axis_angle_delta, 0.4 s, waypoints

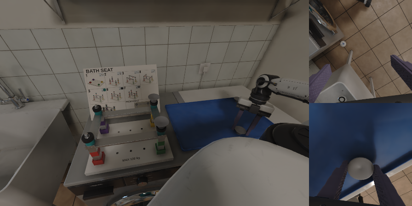R 100 -672 31, -3 21 -98, -99 -14 0, 52. L 400 239 286, 0 0 -100, -48 88 0, 128. Base. Head -46 37. Camera 131 -62 520, 56 -57 -60, -72 -70 0

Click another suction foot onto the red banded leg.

right position: 2.2 0.7 6.7; rotation: 0.49 -0.77 -0.41 1.1; gripper: 4.2
left position: 0.0 0.0 0.0
base: 0.0 0.0 0.0
